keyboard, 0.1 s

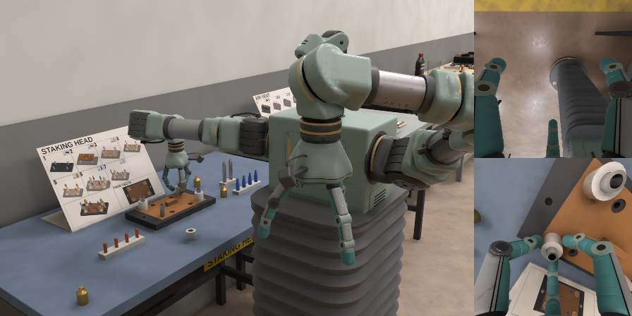R -231 646 1713, 2 100 2, -59 3 -81, 34, tips 0 -25 146, 22 12 145, -21 12 146. L 117 333 678, 0 100 0, -99 0 14, 142, tips 0 82 147, 71 -41 147, -71 -41 147. Base. Camera 698, -1 30 95, 100 2 0

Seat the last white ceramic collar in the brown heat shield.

R> z5 thumb 0 -1 0
